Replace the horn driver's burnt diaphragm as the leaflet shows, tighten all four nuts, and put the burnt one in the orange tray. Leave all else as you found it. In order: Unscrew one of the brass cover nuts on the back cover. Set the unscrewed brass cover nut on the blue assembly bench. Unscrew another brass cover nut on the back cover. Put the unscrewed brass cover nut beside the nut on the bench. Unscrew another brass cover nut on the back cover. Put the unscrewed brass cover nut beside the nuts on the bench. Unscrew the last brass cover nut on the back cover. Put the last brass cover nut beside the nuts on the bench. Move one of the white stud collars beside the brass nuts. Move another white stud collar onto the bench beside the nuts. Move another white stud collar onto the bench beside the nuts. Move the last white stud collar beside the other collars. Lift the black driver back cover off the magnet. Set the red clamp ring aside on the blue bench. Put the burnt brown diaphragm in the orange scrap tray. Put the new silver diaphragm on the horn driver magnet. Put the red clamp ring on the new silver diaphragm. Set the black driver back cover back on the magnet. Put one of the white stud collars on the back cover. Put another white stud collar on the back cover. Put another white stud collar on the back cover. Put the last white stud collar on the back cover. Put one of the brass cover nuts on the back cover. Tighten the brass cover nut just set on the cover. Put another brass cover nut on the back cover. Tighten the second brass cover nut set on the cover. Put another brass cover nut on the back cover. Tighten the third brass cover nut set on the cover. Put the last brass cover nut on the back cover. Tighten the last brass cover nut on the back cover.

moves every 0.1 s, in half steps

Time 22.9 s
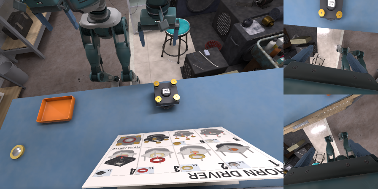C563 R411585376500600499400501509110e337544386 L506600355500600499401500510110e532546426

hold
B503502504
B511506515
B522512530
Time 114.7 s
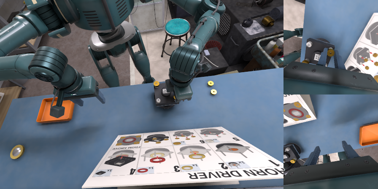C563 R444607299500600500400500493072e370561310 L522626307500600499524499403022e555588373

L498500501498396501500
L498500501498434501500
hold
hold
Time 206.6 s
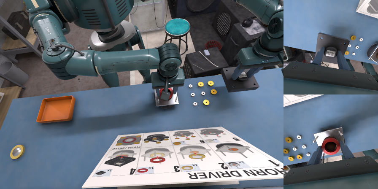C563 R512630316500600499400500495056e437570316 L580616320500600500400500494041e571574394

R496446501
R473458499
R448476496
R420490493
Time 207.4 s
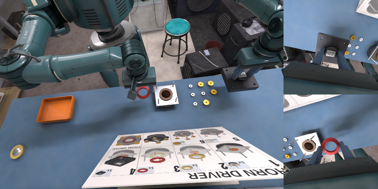C563 R489623315501600499400501495056e412566306 L580616320500600500400500494041e571574394

R455576498
R473576499
R489564499
R497546500
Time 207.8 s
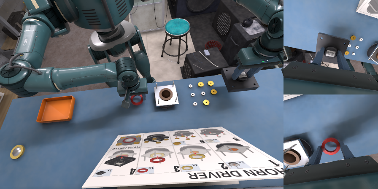C563 R480639314500600499400500495056e406573305 L580616320500600500400500494041e571574394

R500534500
R500518500
R500508500
hold
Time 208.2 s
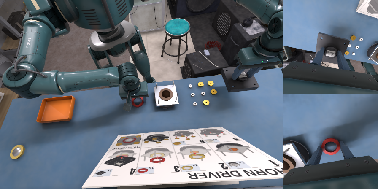C563 R480644314500600499400500495056e407576305 L580616320500600500400500494041e571574394

R498502501
hold
hold
R500500500500500500510
R500500500500500500509
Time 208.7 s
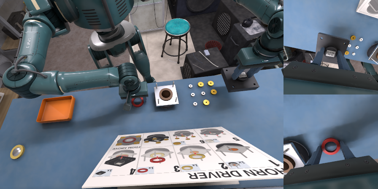C563 R480644314500600499400500495063e407576305 L580616320500600500400500494041e571574394

hold
hold
hold
R500490500
R500476500500500500506
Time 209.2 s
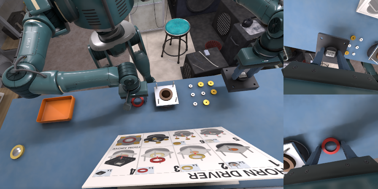C563 R480643314500600499400500495065e407575305 L580616320500600500400500494041e571574394

R502456499e499470498 Le501500502
R504440499
R516424500
R535418502
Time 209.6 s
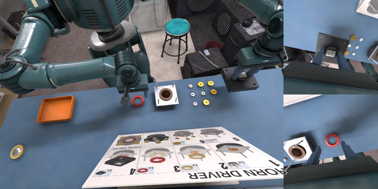C563 R482629314500600499400500495068e407568305 L580616320500600500400500494041e571574394

R562432504
R585454506
R599478508
R602496508
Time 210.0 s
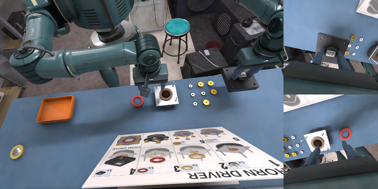C563 R501620316500600500400500495071e423564309 L580616320500600500400500494041e571574394

R587508506499500498500
R565516504
R535526502
R511534501
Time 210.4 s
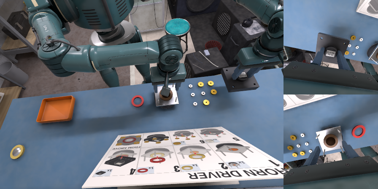C563 R513625317500600499400500495071e437567316 L580616320500600500400500494041e571574394

R502532499
R499522498
R498514501
hold
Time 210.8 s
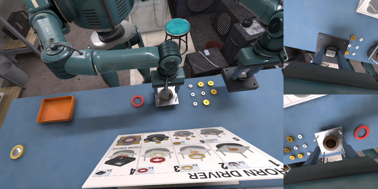C563 R513629316500600499400500495071e437569316 L580616320500600500400500494041e571574394

R500502500
hold
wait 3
R499512498
R499522498
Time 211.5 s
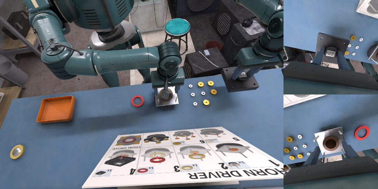C563 R512630316501600499400500495071e437570316 L580616320500600500400500494041e571574394

R500524500
R500518500
R500512500
R500506500
